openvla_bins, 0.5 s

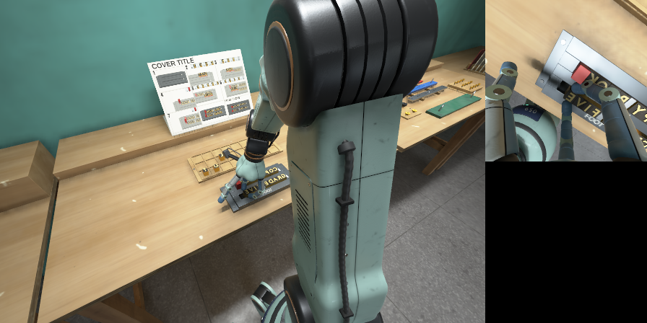R 7 102 672, -17 77 61, 85 -20 49, 70, tips 0 -87 145, 18 8 145, -19 12 146. Base. Camera 577, 0 -72 -69

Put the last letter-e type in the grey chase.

128 128 128 128 128 128 137 128 128 128 130 128 129 128 127 128 128 128 128
